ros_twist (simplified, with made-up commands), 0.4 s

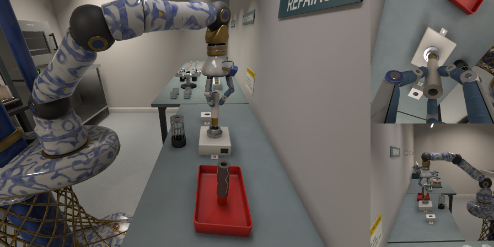R 608 -58 175, 0 -1 -100, -96 27 0, 21, tips 0 -18 145, 16 10 145, -16 10 145. Camera 436 -636 388, 10 89 -44, 99 -14 -5

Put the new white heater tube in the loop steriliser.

twist: {linear: {x: 0.001, y: -0.006, z: -0.050}, angular: {x: 0.00, y: 0.00, z: 0.00}}
gripper: {position: 0.007}
thumb: {thumb_x: 0.000, thumb_y: 0.000, thumb_z: 0.000}
index: {index_x: 0.000, index_y: 0.000, index_z: 0.000}
middle: {middle_x: 0.000, middle_y: 0.000, middle_z: 0.000}
